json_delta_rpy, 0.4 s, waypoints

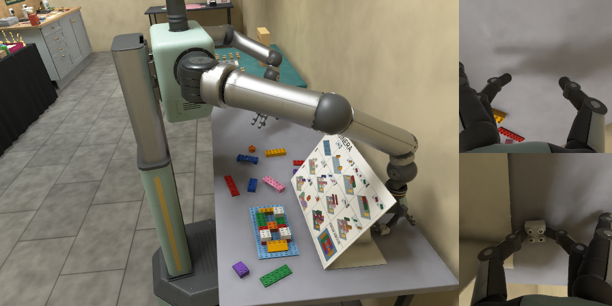R 588 -479 776, 0 0 -100, 100 0 0, 25, tips 0 -22 144, 23 95 135, 0 21 146, -23 95 135. L 476 259 820, 0 1 -100, 92 40 0, 76, tips 0 48 145, 23 -102 129, 0 -46 146, -23 -101 131. Base. Camera -26 -1013 1558, 17 81 -57, 97 -25 -6

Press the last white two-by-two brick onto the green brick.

{"right": {"position": {"x": 13.5, "y": 14.8, "z": 67.5}, "rotation": {"roll": 0.5, "pitch": -0.3, "yaw": 11.5}, "grip": 0.08, "thumb": {"thumb_x": 0.0, "thumb_y": 24.9, "thumb_z": -11.5}, "index": {"index_x": 0.0, "index_y": -6.1, "index_z": 4.6}, "middle": {"middle_x": 0.0, "middle_y": -38.0, "middle_z": -20.0}, "ring": {"ring_x": 0.0, "ring_y": -9.5, "ring_z": 6.2}}, "left": {"position": {"x": -0.3, "y": -0.2, "z": 0.2}, "rotation": {"roll": 0.0, "pitch": 0.1, "yaw": 0.0}, "thumb": {"thumb_x": 0.0, "thumb_y": 0.2, "thumb_z": 0.0}, "index": {"index_x": 0.0, "index_y": 0.5, "index_z": 0.6}, "middle": {"middle_x": 0.0, "middle_y": -0.4, "middle_z": 0.0}, "ring": {"ring_x": 0.0, "ring_y": -3.1, "ring_z": -3.0}}}
